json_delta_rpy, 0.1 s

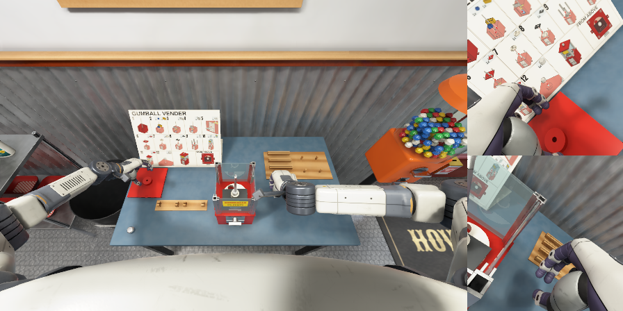R 399 -151 222, 0 1 -100, 100 0 0, 15, tips 15 32 124, 23 62 126, 6 62 126, -10 40 66, -21 39 60. L 532 413 87, -4 -13 -99, -95 32 0, 66, tips 15 -6 125, 24 -88 126, 6 -87 125, -10 -40 66, -21 -39 59. Base. Head 0 56. Camera 121 0 864, 56 0 -83, 0 -100 0

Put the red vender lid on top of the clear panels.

{"right": {"grip": 0.15}, "left": {"position": {"x": 1.5, "y": 3.6, "z": -4.5}, "rotation": {"roll": -0.2, "pitch": 0.1, "yaw": 0.5}}}
